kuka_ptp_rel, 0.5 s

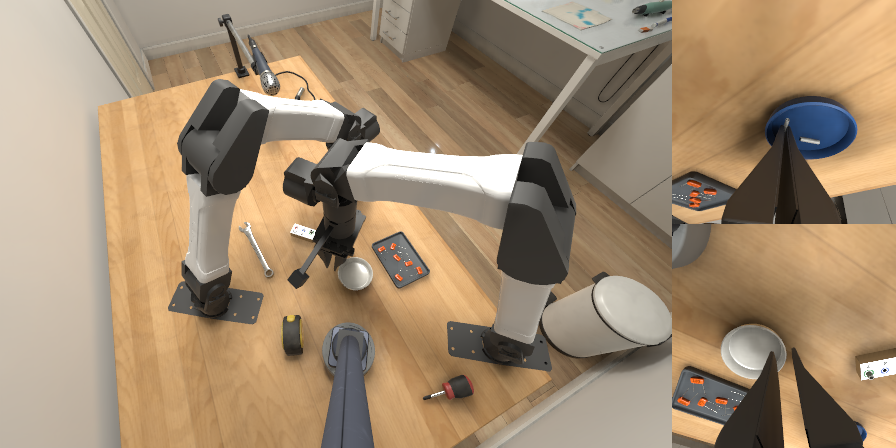R joints 70 22 87 72 91 84, 149 55 83, 1 -1 -100, 25 97 -1, 15. L joints 37 27 94 52 74 -68, 370 60 17, -7 -29 -96, 96 -27 1, 2. Camera -92 10 631, 53 8 -85, 15 -99 0

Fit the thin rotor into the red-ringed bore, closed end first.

R: PTP_REL {A1 -1.52, A2 -6.71, A3 5.76, A4 -4.50, A5 -0.21, A6 -6.18}
R: GRIP(11.7)
L: PTP_REL {A1 0.00, A2 -0.59, A3 0.05, A4 0.87, A5 0.23, A6 -1.08}
L: GRIP(0.0)
